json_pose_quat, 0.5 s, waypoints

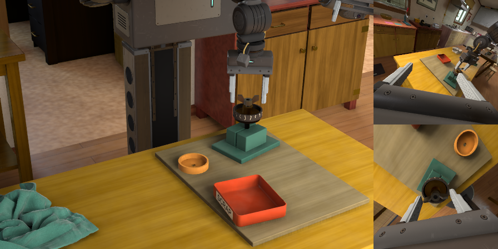R 514 -15 156, 0 0 -100, -49 -87 0, 68. L 489 331 304, 66 -69 -30, -69 -71 11, 110. Base. Camera 1750 -778 812, -80 38 -45, 43 90 0
{"right": {"position": [0.514, -0.015, 0.156], "rotation": [0.001, -0.968, 0.252, 0.003], "gripper": 0.068}, "left": {"position": [0.489, 0.331, 0.304], "rotation": [0.263, 0.759, -0.271, 0.530], "gripper": 0.110}, "base": [0.000, 0.000, 0.000]}

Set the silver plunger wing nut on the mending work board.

{"right": {"rotation": [0.000, -0.970, 0.243, 0.003], "gripper": 0.043}, "left": {"position": [0.490, 0.331, 0.304]}}
